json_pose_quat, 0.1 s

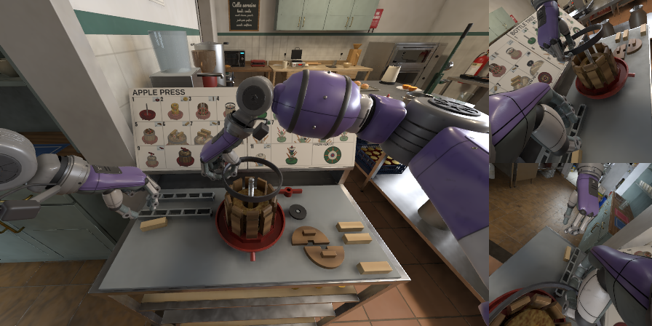R 455 -28 219, -2 -12 -99, 18 98 -12, 0, tips 18 37 106, 19 53 107, 6 45 63, -10 42 56. L 417 167 198, 0 0 -100, -57 82 0, 22, tips 15 -28 125, 24 -65 125, 7 -66 125, -10 -40 66. Base. Head -12 38. Camera 138 -18 517, 77 -16 -61, -21 -98 0
{"right": {"position": [0.455, -0.028, 0.219], "rotation": [0.007, -0.089, -0.994, 0.061], "gripper": 0.000, "thumb": [0.018, 0.037, 0.106], "index": [0.019, 0.053, 0.107], "middle": [0.006, 0.045, 0.063], "ring": [-0.010, 0.042, 0.056]}, "left": {"position": [0.417, 0.167, 0.198], "rotation": [0.003, 0.299, -0.954, 0.001], "gripper": 0.022, "thumb": [0.015, -0.028, 0.125], "index": [0.024, -0.065, 0.125], "middle": [0.007, -0.066, 0.125], "ring": [-0.010, -0.040, 0.066]}, "base": [0.000, 0.000, 0.000], "head": [-0.210, 0.662]}

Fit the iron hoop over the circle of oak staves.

{"right": {"position": [0.455, -0.028, 0.203], "rotation": [0.006, -0.088, -0.994, 0.062], "thumb": [0.019, 0.051, 0.097], "index": [0.022, 0.039, 0.098]}, "left": {"thumb": [0.015, -0.028, 0.124], "ring": [-0.010, -0.040, 0.065]}, "head": [-0.208, 0.663]}
